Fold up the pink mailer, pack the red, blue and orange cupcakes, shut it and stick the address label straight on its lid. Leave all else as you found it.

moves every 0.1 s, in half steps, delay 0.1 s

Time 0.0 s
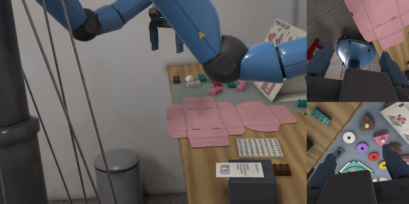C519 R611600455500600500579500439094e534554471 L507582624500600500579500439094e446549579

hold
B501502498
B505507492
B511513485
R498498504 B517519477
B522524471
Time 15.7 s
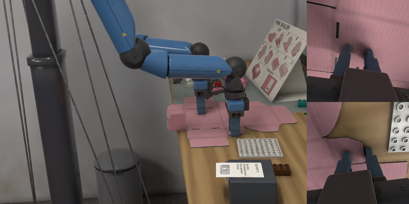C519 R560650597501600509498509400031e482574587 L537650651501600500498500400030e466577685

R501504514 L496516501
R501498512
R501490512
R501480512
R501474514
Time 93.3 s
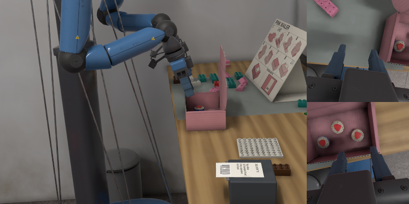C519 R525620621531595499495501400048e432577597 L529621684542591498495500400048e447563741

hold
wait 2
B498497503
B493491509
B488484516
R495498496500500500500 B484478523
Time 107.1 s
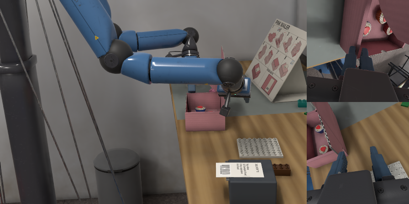C519 R563616588524560576595500469048e469569559 L530633661497582443496443418012e453575680

hold
hold
hold
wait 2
L498500501
L498498501
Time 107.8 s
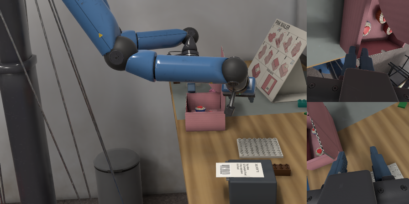C519 R565616588525560576595500469048e473567559 L529633660497582443496443418012e453575680

L498498501
hold
hold
R492500503500504500500 L507504503500504500500
R486500508500506500500 L512508503500508500500
R485500516500504500500 L507512503
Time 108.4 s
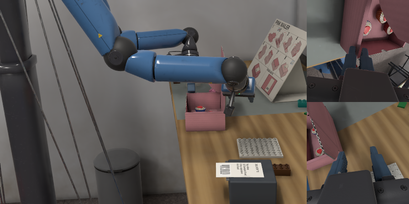C519 R564616588526560576595500468048e472568559 L530633661496582443495443418012e454575680

R487498519 L497516500
R481500519 L493518500
R475500516 L492524499
R469502515 L494518499
R469502518502498499500
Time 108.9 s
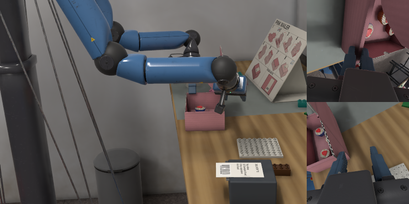C519 R558616593527560575594500466048e463572562 L530636661495582442493442419014e456574680

R470502527502494499500
R473504534500488500500
R481506541501486502500
R488508548501486502500
R496508550500484500500
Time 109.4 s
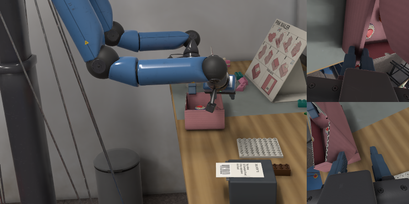C519 R551617599522560577596500473048e460574564 L530636661495582443493442419014e456574680

R504508546500484500488
R509506540498488501500
R509506533498490501474
R510504527500492500500
R510502520502494499460
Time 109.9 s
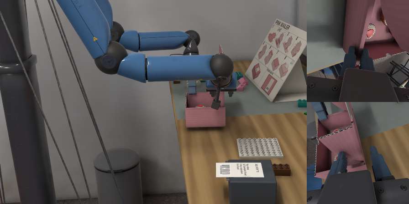C519 R551618611511560579599500486042e466571566 L530636662496582443493443418014e455574681

R511502515499496498472
R508504514500498500500
R507504513501498502500
R507504513
hold
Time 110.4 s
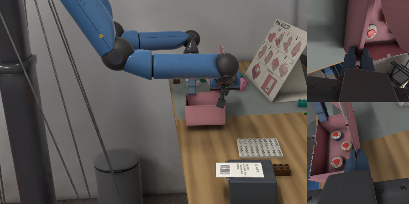C519 R554619614508560580600500491004e471569567 L530636662496582443493443418014e456574680

hold
hold
R501502504 L496504495498502501503
R501500502 L499500498
R502502499 L499492506
R502506496504504499500 L500486510
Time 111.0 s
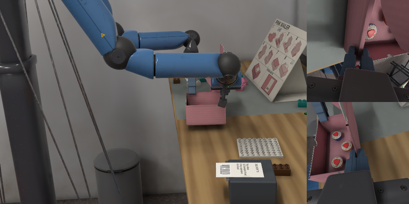C519 R554618614507560580600500492004e471569567 L530636662495582443493443418016e455575680

R500508493506502498500 L501480512
R500510490506502498500 L500478510498500501495
R500512490507502500500 L501480494500498500500
R499512491509500499500 L503486480500496500500
R499512491509500499500 L500496483
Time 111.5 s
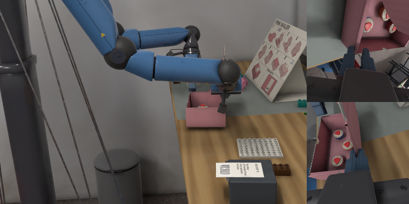C519 R554621612508556583599500490003e472568566 L530631664495582443494443418017e455574681

R500512493507500500540 L498504494
R499506496503500500540
R499500498500500500540 L500502500
R498500501500500500540
R498500501500500500538
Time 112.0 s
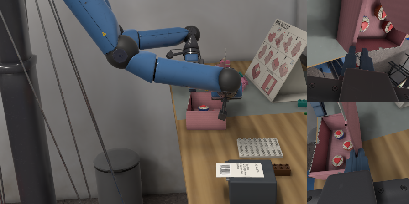C519 R554623611508552585600500490010e473567565 L530631661496582443495443418012e455575680

hold
hold
hold
hold
R500500500
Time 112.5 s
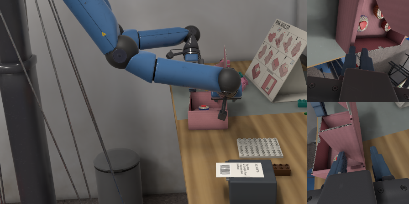C519 R554623611508552585600500490048e473568565 L530631661496582443495443418012e455575680

hold
hold
R495490486496510501500 L509500506500502500500
R487476472488520501492 L518500511500506500500
R477464465485526496500 L521500515500506500500
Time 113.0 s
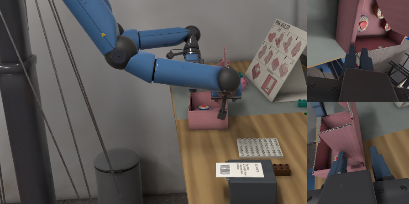C519 R553622609513554583599500485048e466571565 L532631662495582443494442418012e458574681

R473452466481526487500 L517500513500504500500
R461440477475516469500 L509498509
R453430492472504451500 L502498503502502499500
R452426505469498444500
R459424515469498444500
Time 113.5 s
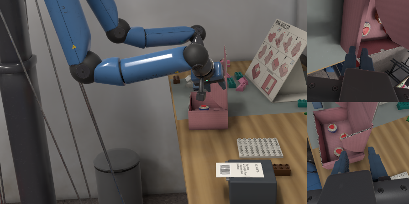C519 R545608602538563568593474473040e443578567 L535631664493582443491443419012e461572682

R485430543471504447500
R512440575473508453500
R529448595475510459500
R538454601479510464500
R542456605480512465500
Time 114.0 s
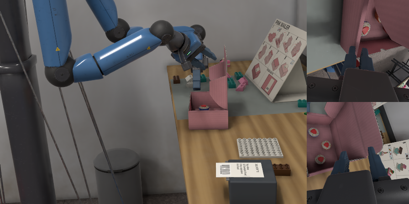C519 R543590617568554549568429483040e429579567 L535631664493582443491443418012e461572682

R542456605480512465500
R541456604480512465500
R543458600481512467500
R555470572485508476500
R570484538492504486500
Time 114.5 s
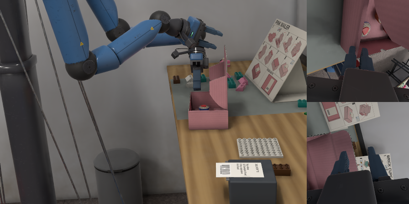C519 R554578645588536531540409493040e443577579 L535631664493582443491443418012e461572682

R564498510495502494500
R549504496
R525504494
R506500495
R499498498
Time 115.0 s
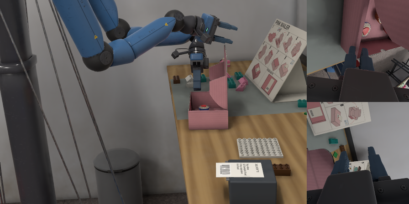C519 R569577650591532527534406496040e453574586 L535631664493582443491443418012e461572682

hold
hold
hold
R500504500 L503510500
R498506501 L503520500
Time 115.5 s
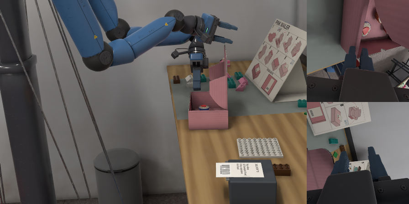C519 R568577650591532527534406496040e453574586 L535631664493582443491443418012e461572682

R498506501 L500520500
R500506500 L494516499
R500506500 L492518499
R500508500 L490524497
L490524497501500502500
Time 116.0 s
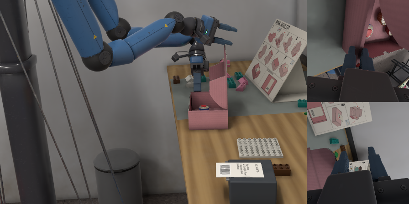C519 R568578650591531527534406496040e453574586 L535634664494582443490442419013e462572682

hold
hold
hold
hold
R506500501
hold
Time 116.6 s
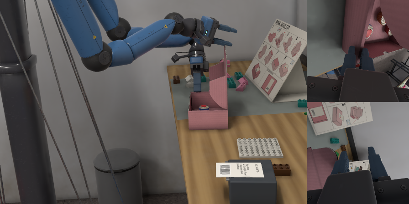C519 R568579650591531527534406496040e453574586 L535635664494581442490441420014e462572683

hold
hold
R497510502
R491516501
R487516502
